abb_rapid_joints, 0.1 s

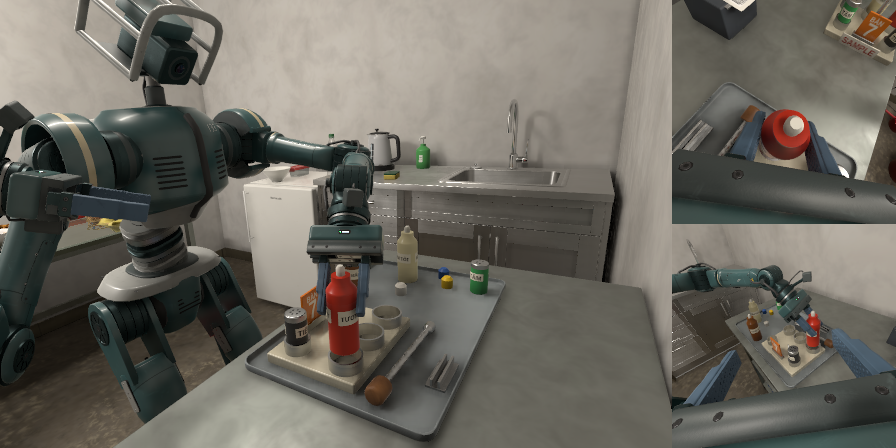R joints 12 31 41 134 -78 97 -24, 350 -266 290, 54 79 -29, 84 -54 7, 110. L joints 80 12 -84 76 -96 47 -7, 558 -121 126, 25 -64 -72, -93 -37 0, 45. Torso joints 413. Base. Camera 832 -538 390, -53 80 -27, 84 54 -6
T_ROB_R: MoveAbsJ [11.7,30.9,41.0,133.7,-78.0,96.6,-23.9], vmax, fine, tool0;
T_ROB_R: g_MoveTo 110.0;
T_ROB_L: MoveAbsJ [79.8,11.8,-84.5,75.8,-95.8,47.3,-6.9], vmax, fine, tool0;
T_ROB_L: g_MoveTo 44.7;
Set_torso [413.4];
Set_base [0.0,0.0,0.0];

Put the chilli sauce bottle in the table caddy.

T_ROB_L: MoveAbsJ [79.6,11.8,-84.5,75.6,-95.8,47.2,-7.1], vmax, fine, tool0;
T_ROB_L: g_MoveTo 42.1;
Set_base [-0.1,0.0,0.0];
